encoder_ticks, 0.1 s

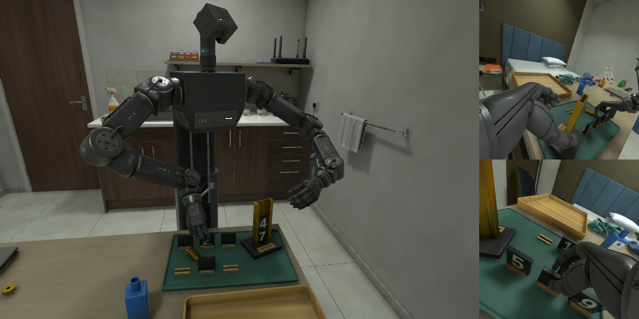R joints 57 51 -119 123 -6 -73 140, 369 -170 54, 13 27 -96, 90 -44 0, 15, tips 12 25 104, 20 54 105, 5 53 106, -9 34 56, -18 33 50. L joints 47 45 -68 79 -43 52 152, 484 97 187, -50 -69 -52, -77 63 -9, 60, tips 13 -3 104, 18 -75 106, 3 -75 105, -10 -76 102, -24 -78 91. Torso joints 844. Base. Camera 1041 -480 598, -79 51 -34, 54 84 2
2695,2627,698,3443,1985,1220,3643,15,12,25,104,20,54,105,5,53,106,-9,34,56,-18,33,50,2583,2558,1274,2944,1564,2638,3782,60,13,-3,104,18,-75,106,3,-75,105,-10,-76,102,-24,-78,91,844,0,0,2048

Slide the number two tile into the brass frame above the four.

2686,2621,699,3428,1978,1225,3648,7,12,28,104,20,49,105,5,47,106,-9,34,56,-17,33,50,2583,2558,1275,2944,1564,2638,3782,60,13,-3,104,18,-75,106,3,-75,105,-10,-76,102,-24,-78,91,844,0,0,2048
